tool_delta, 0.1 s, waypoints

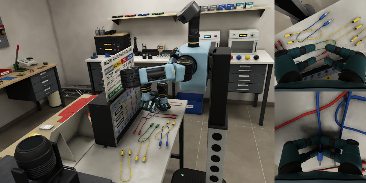R 145 817 1506, 0 100 0, -70 0 71, 0, tips 19 -5 107, 19 6 107, -19 12 107, -19 -12 107. L 37 618 1147, 14 98 -14, -71 0 -71, 20, tips 19 18 109, 19 -18 109, -19 -18 109, -19 18 109. Base. Camera 1607, -3 38 92, 100 8 0

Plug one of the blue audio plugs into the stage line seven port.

R499499467500500500500t500511490i500484485m500483486r500517486 L500499500501500501501t500501500i500499500m500499500r500501500 B501500500
